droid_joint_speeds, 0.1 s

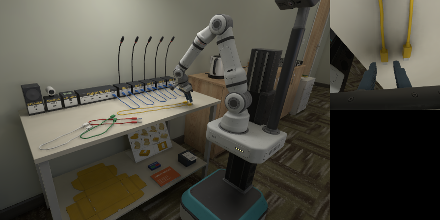R joints 81 18 127 -31 50 136, 32 -378 845, -41 9 -91, -24 -97 1, 32. Torso joints 385. Base. Camera 1000 507 1301, -60 -70 -38, -77 63 3

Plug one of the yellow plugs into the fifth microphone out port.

[0.08, 0.20, 0.00, 0.04, -0.11, 0.11, 0.71, -0.001, 0.000, 0.000, 0.00]
